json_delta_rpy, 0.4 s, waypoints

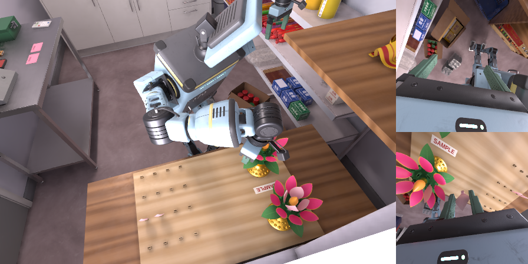R 549 -198 256, -12 -4 -99, 27 -96 1, 32. L 213 362 341, 0 0 -100, 0 -100 0, 110. Base. Camera 737 -523 890, -49 34 -81, 65 76 -7

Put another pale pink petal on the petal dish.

{"right": {"position": {"x": 24.3, "y": 111.6, "z": 8.5}, "rotation": {"roll": 0.5, "pitch": -1.0, "yaw": 15.4}, "grip": 0.26}, "left": {"position": {"x": -0.1, "y": 0.0, "z": 0.0}, "rotation": {"roll": -0.1, "pitch": 0.0, "yaw": 0.0}}}
